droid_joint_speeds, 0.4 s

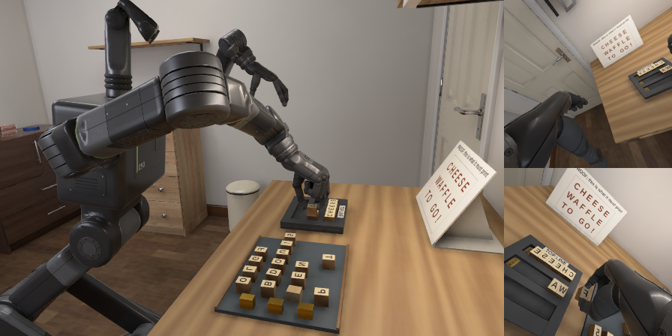R joints 121 22 -114 107 -113 73 -79, 529 -52 76, 0 0 -100, 99 -16 0, 10, tips 15 29 124, 15 63 125, 6 44 63, -10 41 57, -21 41 52. L joints 124 77 -70 123 92 -98 47, 390 320 282, 0 0 -100, -100 0 0, 96, tips 15 12 123, 21 -106 124, 4 -106 125, -13 -107 122, -28 -104 102. Torso joints 191. Base. Camera 508 -850 406, -14 95 -28, 99 14 -5

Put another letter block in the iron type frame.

[-0.11, -0.46, 0.06, -0.40, 0.07, 0.07, 0.07, 1.00, 0.000, 0.009, -0.002, 0.001, -0.008, -0.001, 0.000, 0.000, 0.000, 0.001, 0.005, -0.003, 0.000, 0.000, 0.000, 0.00, 0.00, 0.00, 0.00, 0.00, 0.00, 0.01, 0.00, 0.000, 0.000, 0.000, 0.000, 0.000, 0.000, 0.000, 0.000, 0.000, 0.000, 0.000, 0.000, 0.000, 0.000, 0.000, 0.001, 0.000, 0.000, 0.000]
